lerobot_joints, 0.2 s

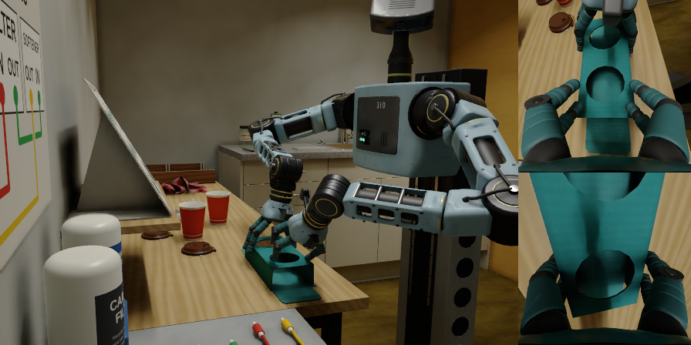R joints 73 31 -101 116 55 -79 92, 384 -59 40, 20 0 -98, 98 -3 20, 106, tips 18 -62 132, 19 60 132, -19 61 133, -19 -61 132. L joints 15 56 -37 121 -97 57 -148, 382 94 89, 9 -71 -70, -99 3 -16, 66, tips 18 41 131, 19 -41 131, -19 -41 131, -19 40 131. Torso joints 675. Base. Camera 751 1012 415, -30 -94 -15, -95 30 1
{"right_j1.pos": 72.7, "right_j2.pos": 31.2, "right_j3.pos": -101.4, "right_j4.pos": 116.1, "right_j5.pos": 55.4, "right_j6.pos": -78.9, "right_j7.pos": 92.5, "right_grip.pos": 95, "right_thumb_x.pos": 18.5, "right_thumb_y.pos": -62.5, "right_thumb_z.pos": 132.5, "right_index_x.pos": 18.6, "right_index_y.pos": 60.2, "right_index_z.pos": 132.5, "right_middle_x.pos": -18.6, "right_middle_y.pos": 60.8, "right_middle_z.pos": 133.1, "right_ring_x.pos": -18.6, "right_ring_y.pos": -61.0, "right_ring_z.pos": 132.1, "left_j1.pos": 14.8, "left_j2.pos": 55.9, "left_j3.pos": -37.1, "left_j4.pos": 121.5, "left_j5.pos": -97.2, "left_j6.pos": 57.2, "left_j7.pos": -147.6, "left_grip.pos": 59, "left_thumb_x.pos": 18.3, "left_thumb_y.pos": 40.7, "left_thumb_z.pos": 131.1, "left_index_x.pos": 18.6, "left_index_y.pos": -41.0, "left_index_z.pos": 131.0, "left_middle_x.pos": -18.6, "left_middle_y.pos": -40.7, "left_middle_z.pos": 131.5, "left_ring_x.pos": -18.6, "left_ring_y.pos": 40.1, "left_ring_z.pos": 130.9, "t1.pos": 675.4, "forward.pos": 0.0, "left.pos": 0.0, "turn_left.pos": 0.0}

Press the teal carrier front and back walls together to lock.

{"right_j1.pos": 72.7, "right_j2.pos": 31.2, "right_j3.pos": -101.3, "right_j4.pos": 116.0, "right_j5.pos": 55.6, "right_j6.pos": -78.8, "right_j7.pos": 92.3, "right_grip.pos": 85, "right_thumb_x.pos": 18.4, "right_thumb_y.pos": -56.7, "right_thumb_z.pos": 133.9, "right_index_x.pos": 18.6, "right_index_y.pos": 49.2, "right_index_z.pos": 134.9, "right_middle_x.pos": -18.6, "right_middle_y.pos": 50.9, "right_middle_z.pos": 135.5, "right_ring_x.pos": -18.6, "right_ring_y.pos": -49.6, "right_ring_z.pos": 134.5, "left_j1.pos": 13.9, "left_j2.pos": 56.2, "left_j3.pos": -37.1, "left_j4.pos": 121.9, "left_j5.pos": -98.1, "left_j6.pos": 55.7, "left_j7.pos": -148.1, "left_grip.pos": 59, "left_thumb_x.pos": 18.3, "left_thumb_y.pos": 40.9, "left_thumb_z.pos": 131.1, "left_index_x.pos": 18.6, "left_index_y.pos": -41.3, "left_index_z.pos": 131.0, "left_middle_x.pos": -18.6, "left_middle_y.pos": -40.6, "left_middle_z.pos": 131.5, "left_ring_x.pos": -18.6, "left_ring_y.pos": 44.1, "left_ring_z.pos": 132.7, "t1.pos": 674.7, "forward.pos": 0.0, "left.pos": 0.0, "turn_left.pos": 0.0}
